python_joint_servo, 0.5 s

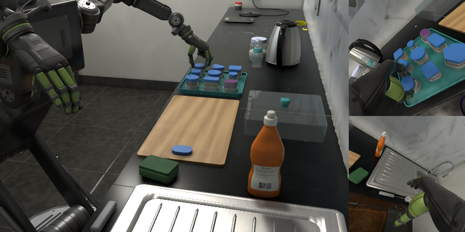R joints 76 67 -40 114 75 -99 37, 450 -330 291, 0 0 -100, 100 0 0, 96, tips 15 -12 123, 21 106 124, 4 106 125, -13 107 122, -28 104 102. L joints 62 113 -90 93 108 -26 -13, 289 652 56, 1 1 -100, -96 -27 -1, 39, tips 15 -20 124, 24 -72 125, 6 -75 125, -10 -43 56, -22 -42 51. Torso joints 388. Base. Camera 1033 -844 602, -46 78 -43, 87 50 -1
right.servo_j([1.334, 1.169, -0.696, 1.985, 1.302, -1.721, 0.653])
right.gripper.move(0.096)
right.move_thumb(0.015, -0.012, 0.123)
right.move_index(0.021, 0.106, 0.124)
right.move_middle(0.004, 0.106, 0.125)
right.move_ring(-0.013, 0.107, 0.122)
right.move_little(-0.028, 0.104, 0.102)
left.servo_j([1.074, 1.976, -1.566, 1.631, 1.892, -0.460, -0.220])
left.gripper.move(0.039)
left.move_thumb(0.015, -0.020, 0.124)
left.move_index(0.024, -0.072, 0.125)
left.move_middle(0.006, -0.075, 0.125)
left.move_ring(-0.010, -0.043, 0.056)
left.move_little(-0.022, -0.042, 0.051)
torso.move(0.388)
base.move(0.000, 0.000, 0.000)

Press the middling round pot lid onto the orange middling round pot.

right.servo_j([1.336, 1.165, -0.698, 1.984, 1.300, -1.725, 0.654])
left.servo_j([1.076, 1.964, -1.590, 1.622, 1.899, -0.445, -0.230])
left.gripper.move(0.023)
left.move_thumb(0.017, -0.044, 0.118)
left.move_index(0.022, -0.063, 0.123)
left.move_middle(0.006, -0.063, 0.121)
left.move_little(-0.021, -0.041, 0.052)
